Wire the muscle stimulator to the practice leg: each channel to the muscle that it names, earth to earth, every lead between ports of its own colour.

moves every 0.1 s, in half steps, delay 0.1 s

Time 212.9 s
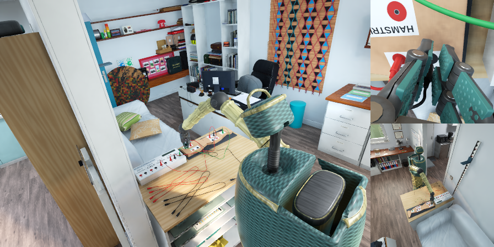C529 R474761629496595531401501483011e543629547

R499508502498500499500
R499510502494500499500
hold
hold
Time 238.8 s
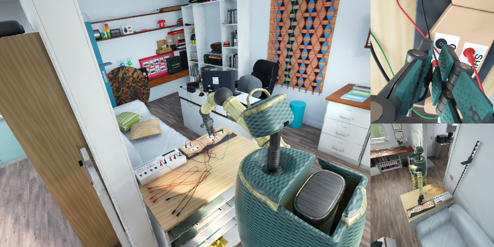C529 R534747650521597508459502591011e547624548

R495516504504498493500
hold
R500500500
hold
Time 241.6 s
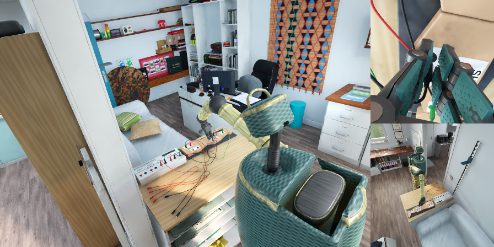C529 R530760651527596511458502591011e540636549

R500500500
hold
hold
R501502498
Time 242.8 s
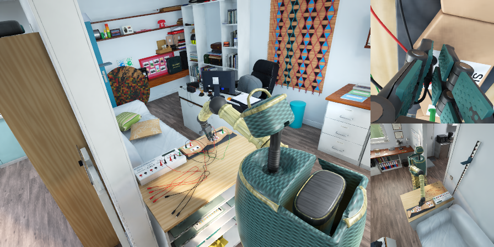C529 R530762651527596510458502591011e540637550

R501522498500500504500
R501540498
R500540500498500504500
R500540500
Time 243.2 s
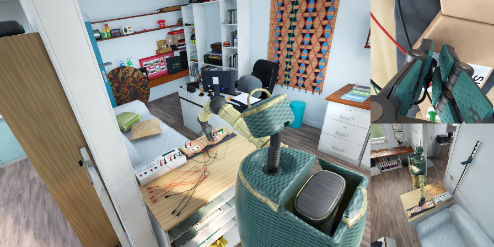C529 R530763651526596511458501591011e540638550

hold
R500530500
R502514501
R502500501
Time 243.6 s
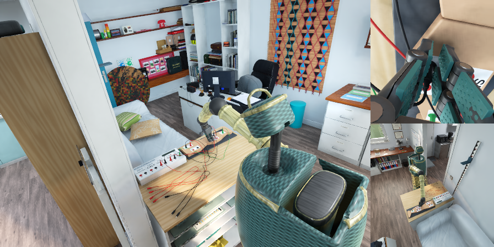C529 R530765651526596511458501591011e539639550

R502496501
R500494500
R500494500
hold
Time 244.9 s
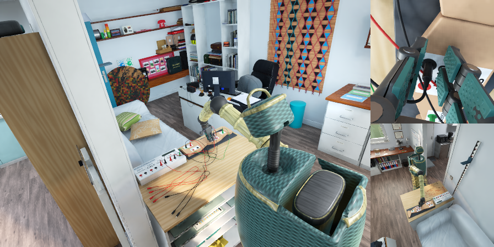C529 R530764651524597509458502591024e541637551

R489460487
R482434467499502506500
R475420445495502513540e526416469
R473418428493502517540e535406465
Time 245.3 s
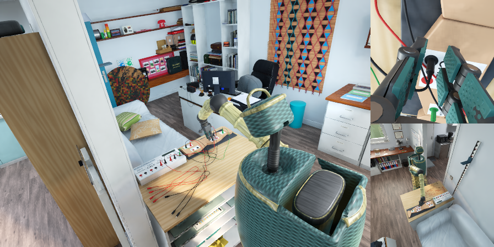C529 R527754646521597509459501591024e543625546

R475430418490502518540
R474440410490504518540
R474446406490504518540
R477452401492502518532
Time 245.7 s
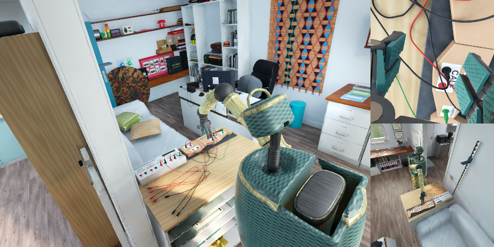C529 R523741631510599504460501592080e549611538

R478458399492502518500
R477462396489504519500
R477466396489504519500
R480470395491504520500
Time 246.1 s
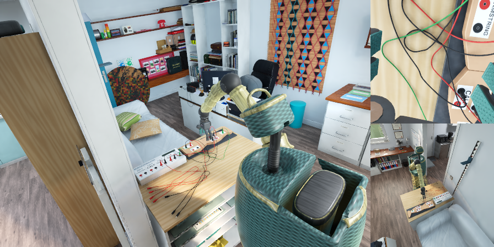C529 R518732610496600498462500593112e558595528

R480472395491502520500e564448471
R481474394492502518500e566454475
R481478394492504518500e565458477
R481480394491504520500
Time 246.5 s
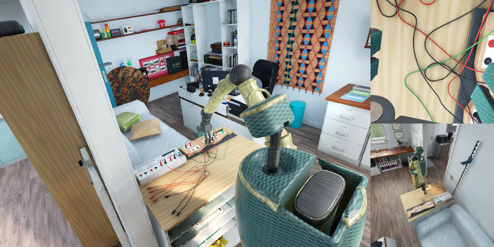C529 R514726588482598494464499593112e570583521

R481484394491502520500
R482488392491502520500
R482494392492502518500
R482500392492504518500
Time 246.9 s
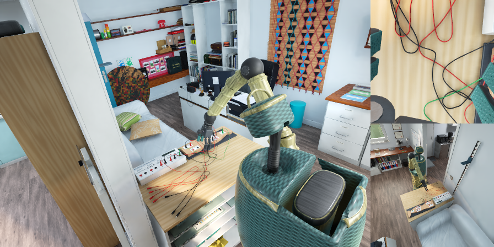C529 R510722565468594489467499594112e584576517

R483508395491504520500
R486522410491502520500
R490534431492502518500
R494536460494502515500
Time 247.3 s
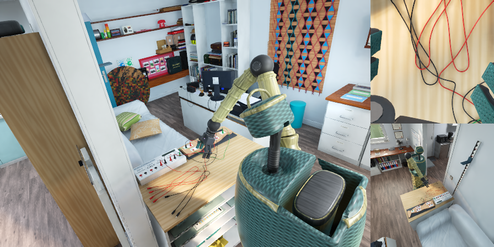C529 R506724543455588486470499595112e598576523

R498528483496502511500
hold
R499504497
hold
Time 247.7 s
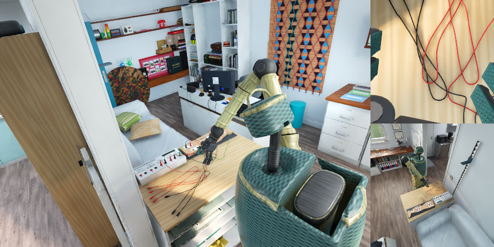C529 R506730538448584484471500596112e606584536

hold
hold
hold
R500500500
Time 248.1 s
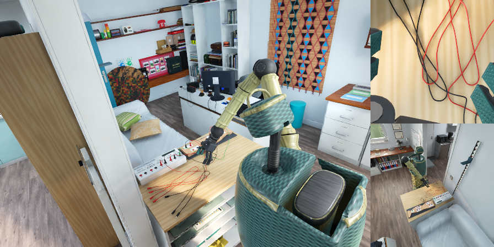C529 R506730537448584484471500596112e606585536

hold
hold
R488504484498496504460
R475508463498490508460
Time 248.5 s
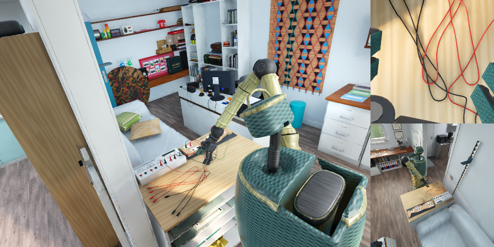C529 R506730538448584484471500596112e606585536

R458516440495482513460
R446522420492476518460
R440524410490474522477
R438526409488474521500
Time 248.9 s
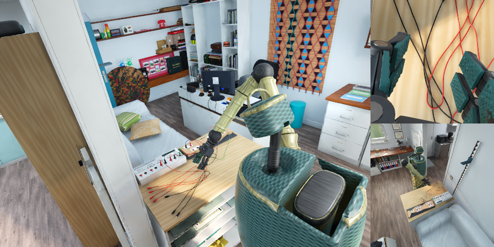C529 R497734525443578475459500591055e606596548

R439526412488474521500
R438526413487474520500
R440528414484474521500
R442532415484474521500e453634561
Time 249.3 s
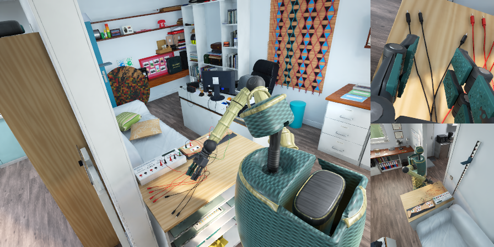C529 R484740506439567457443500582044e600619566

R441536417485476519500
R439538416483476518500
R440546419481474517500
R442554422481474517500
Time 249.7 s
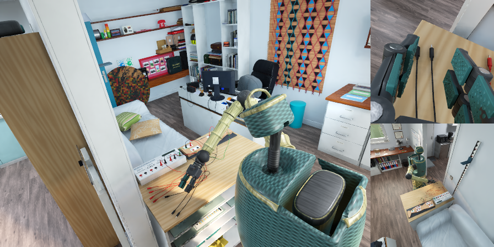C529 R471747488441553439428500570044e587646576

R450562434480474516500
R460568448481474514500
R476558469484478512500
R489542487488486509500
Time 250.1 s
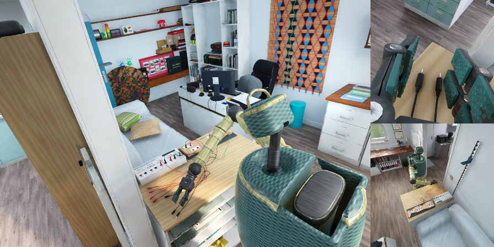C529 R460760474450538422416500554044e572672577

R497522496493494505500
R501508498497498501500
hold
hold
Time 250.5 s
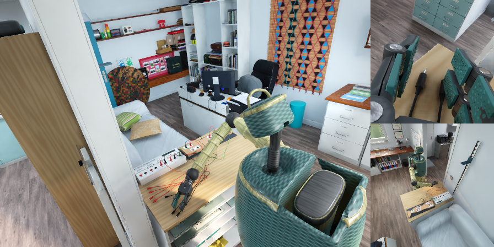C529 R459766473454531417412500548044e569682577

R500514491499510502475
R502528485497520501500
R504536489497516501500
R502530496
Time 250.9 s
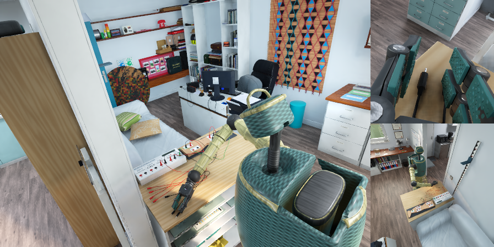C529 R459769471448530420416500554030e572689578

R498524499
R498518499
R501510498
hold
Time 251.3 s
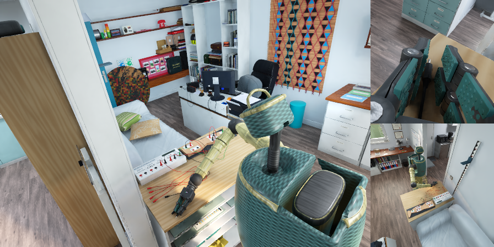C529 R459774470446529421417500556019e573696578

R500504500501500498500
R500504500501500498481
hold
hold
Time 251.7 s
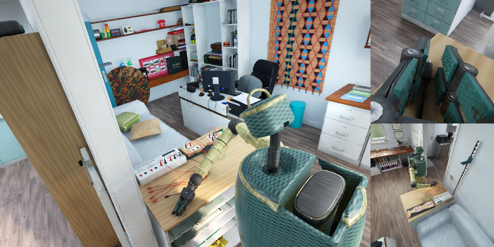C529 R459774470446529421417500556019e573696578

hold
hold
hold
R502484501
R503460504500498500500
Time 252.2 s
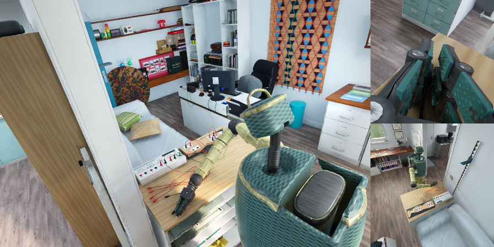C529 R459774470446529421417500556011e573697578

R506428510499496502500
R513406518496496503500
R519396528496496503500e540418511
R522398535496496503500
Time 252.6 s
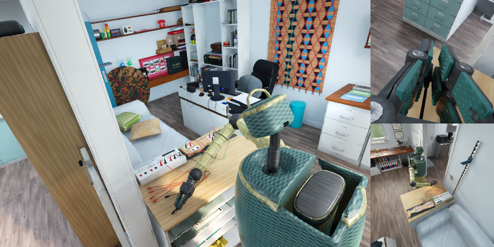C529 R460761473447528420417500555011e576685579

R525402541494494503500
R528406545
R529406548496494503500
R529406550496494503500
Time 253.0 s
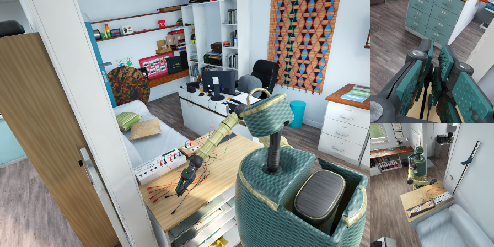C529 R466739482449525418415500553011e587667581

R530408553496494503500
R531410551495496502500
R531410551494496503500e566452493
R530408553495494504500e562460491
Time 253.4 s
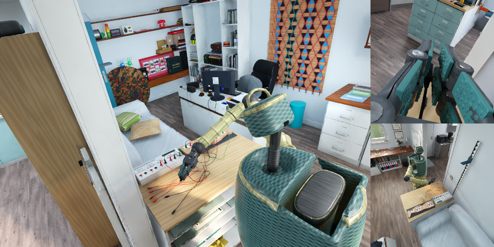C529 R473719493451521415413500550011e601651580

R528408552496494503500
R528406549495496502500
R527404547495496502500
R525402546496494503500
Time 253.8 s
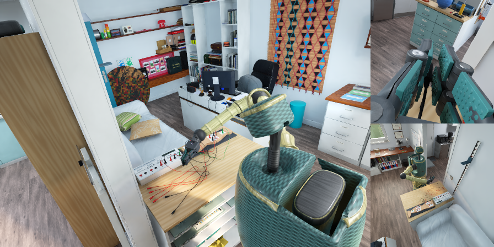C529 R479699504453518413412500547011e614641577

R523402545496494503500
R523402540495496502500e543478487
R522400539494496503500
R521400537494496503500
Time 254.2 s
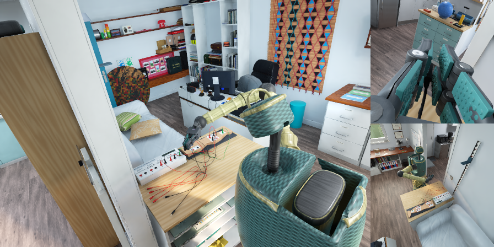C529 R485678514456514411410500544011e625634573

R517398532495496502500
R515396527496494503500
R512394525496494503500
R513394523495496502500
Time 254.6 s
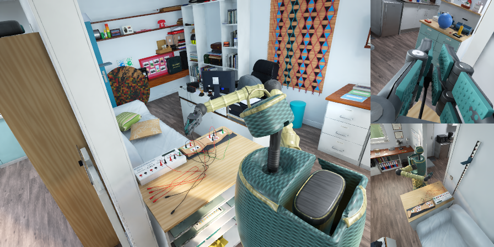C529 R489655521459511409409500541011e631628570

R510394519495496502500e511482488
R507392516494496503500
R505390512494496503500
R502392508495496502500
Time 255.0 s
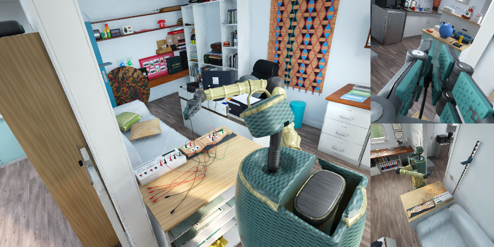C529 R491632526461507408408500539011e633622567

R501390503496496503500
R500390500496496503500
R496390498495496502500
R494392494494496503500
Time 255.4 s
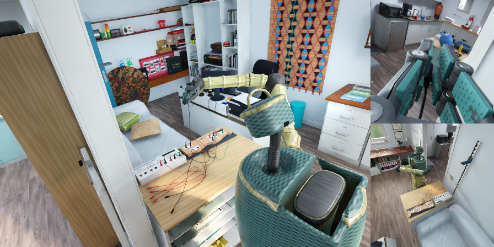C529 R492608528464504407407500536011e631615563

R491394491494496503500e473476487
R491392488495496502500
R488392484495496502500
R486392481495496502500
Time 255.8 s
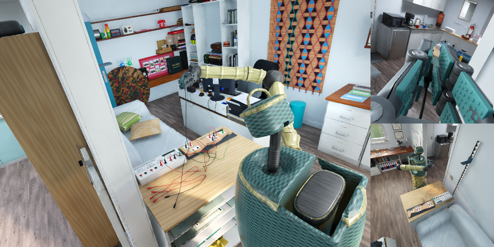C529 R491585527467500406406500533011e625608559

R483394477493496501500
R480394473492496502500
R480396471494496503500
R478400470495496502500
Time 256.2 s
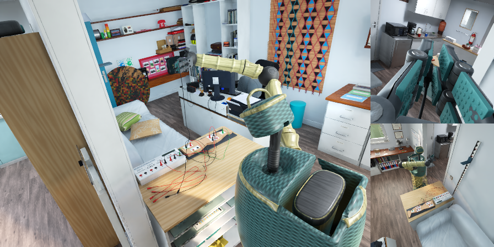C529 R487561522470496405404500530011e616601553

R478410470495496502500
R479424472495498502500
R483448481495498502500
R491468488
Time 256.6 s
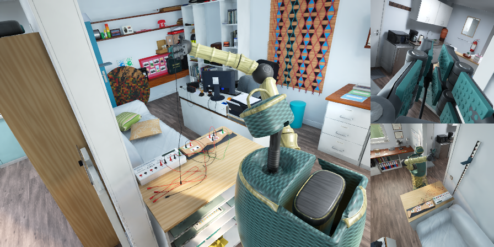C529 R483542516473494404404500527011e606594546

R496486495
hold
hold
hold
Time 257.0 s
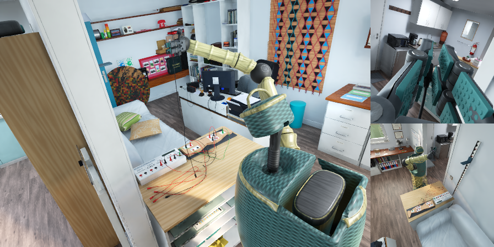C529 R482537515474492404404500526011e603593545

hold
R496500498
hold
hold
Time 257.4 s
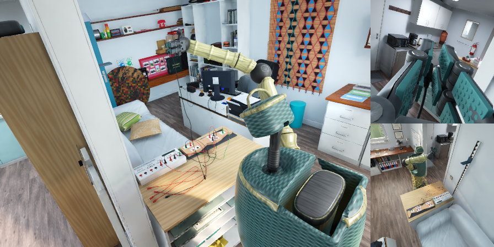C529 R482538515474492404404500526011e603593545

R499500497
hold
hold
hold
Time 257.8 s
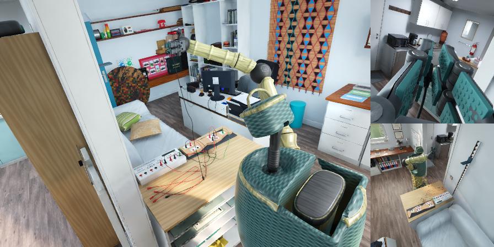C529 R481538514474492404404500526011e603593545

hold
hold
hold
hold
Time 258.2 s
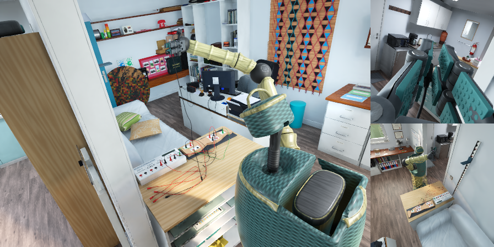C529 R481538514474492404404500526011e603593545

hold
hold
hold
hold
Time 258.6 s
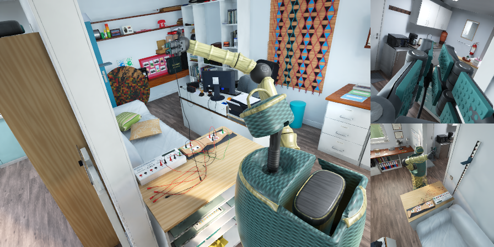C529 R481538514474492404404500526011e603593545

hold
hold
hold
hold
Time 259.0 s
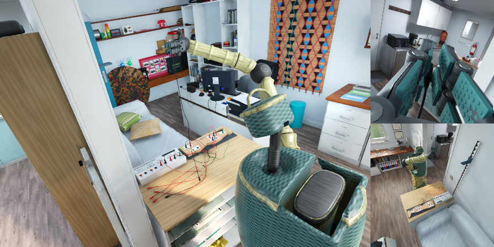C529 R481538514474492404404500526011e603593545

hold
hold
hold
hold
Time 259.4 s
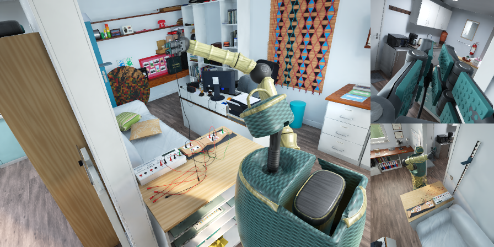C529 R481538514474492404404500526011e603593545

hold
hold
hold
hold
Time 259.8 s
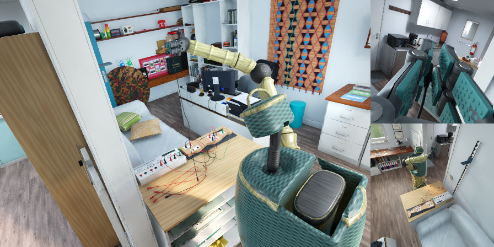C529 R481538514474492404404500526011e603593545

hold
hold
hold
hold
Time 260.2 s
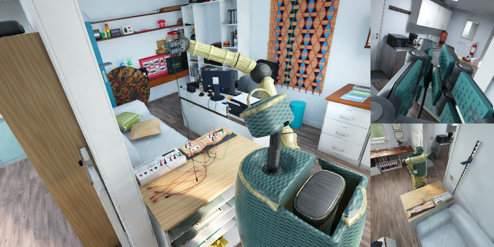C529 R481538514474492404404500526011e603593545

hold
hold
hold
hold
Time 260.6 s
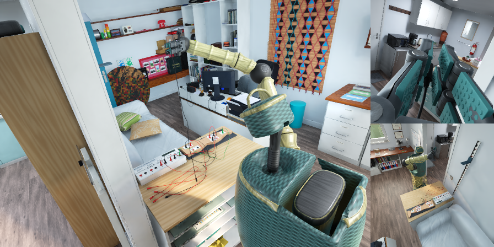C529 R481538514474492404404500526011e603593545

hold
hold
hold
hold
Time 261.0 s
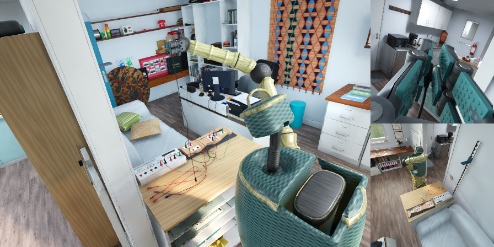C529 R481538514474492404404500526011e603593545

hold
hold
hold
hold
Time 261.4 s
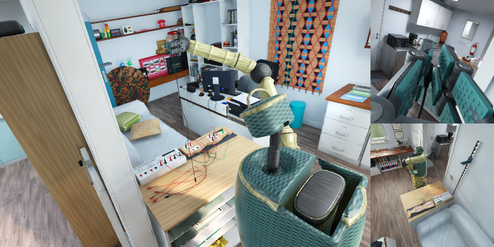C529 R481538514474492404404500526011e603593545

hold
hold
hold
hold
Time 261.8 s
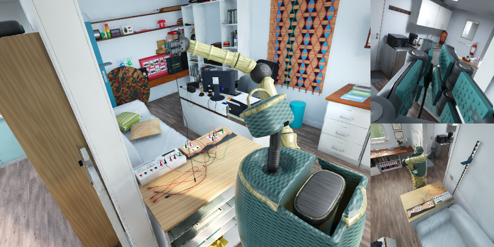C529 R481538514474492404404500526011e603593545

hold
hold
hold
hold
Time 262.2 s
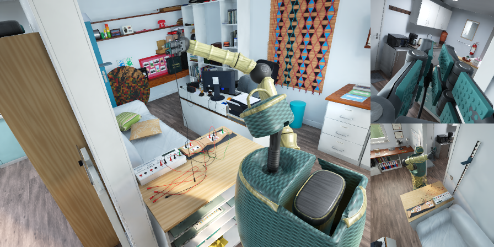C529 R481538514474492404404500526011e603593545

hold
hold
hold
hold
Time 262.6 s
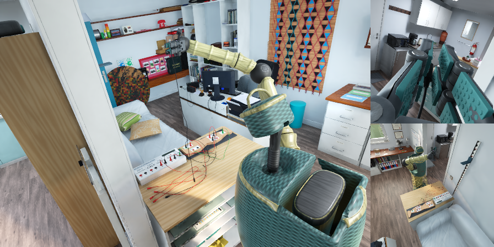C529 R481538514474492404404500526011e603593545

hold
hold
hold
hold
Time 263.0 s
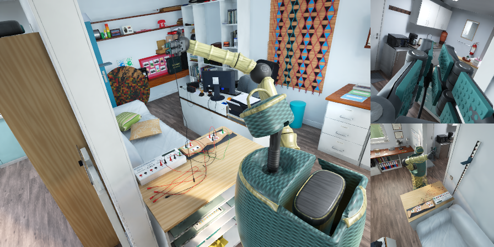C529 R481538514474492404404500526011e603593545

hold
hold
hold
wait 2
R515500506501500498500
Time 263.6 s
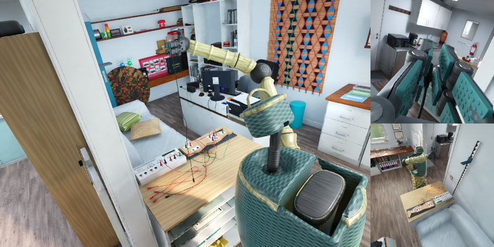C529 R481538514474492404404500526011e603593545

R534498517505502498500
R563496530511504497500
R585494540516506495500e564500503
R594496545519508494500
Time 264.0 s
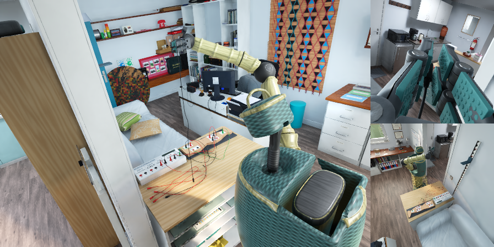C529 R491537519472497404404500528011e609592545

R593498547519508494500
R590498545519506494500
R589498542519506494500
R587506541518506492500
